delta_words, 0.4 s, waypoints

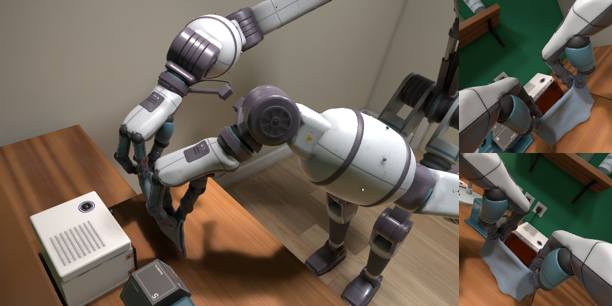R -130 495 567, -12 99 -10, -65 -16 -74, 1, tips 21 43 154, 30 64 155, 5 64 154. L -55 494 451, -14 99 -8, 94 15 31, 0, tips 21 -44 155, 31 -65 156, 6 -64 154. Camera 1377, 6 61 79, 100 -9 0

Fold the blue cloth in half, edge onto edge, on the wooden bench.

R right 13 down 15 away 9 ccw 1 tipleft 1 close 1t501514496i500492497m501498499 L right 13 down 15 away 8 tipnear 1 tipleft 2t501485496i499510496m500503499
